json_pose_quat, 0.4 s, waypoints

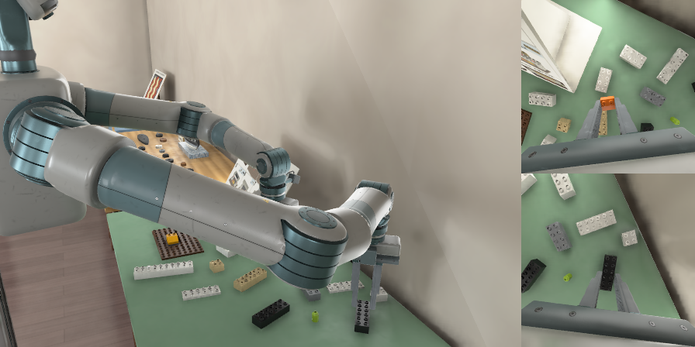R 657 -372 52, 0 0 -100, 72 -70 0, 29. L 576 -104 68, 0 0 -100, 41 -91 0, 30. Base. Camera 19 -996 675, 47 81 -34, 86 -50 0
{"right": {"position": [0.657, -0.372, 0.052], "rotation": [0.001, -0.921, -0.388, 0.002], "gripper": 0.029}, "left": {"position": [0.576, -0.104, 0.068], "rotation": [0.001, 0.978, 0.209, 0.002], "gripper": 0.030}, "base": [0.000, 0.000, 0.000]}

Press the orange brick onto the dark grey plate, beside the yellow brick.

{"right": {"position": [0.657, -0.373, 0.052]}, "left": {"position": [0.534, -0.024, 0.074], "rotation": [0.001, 0.999, -0.040, -0.001], "gripper": 0.000}}
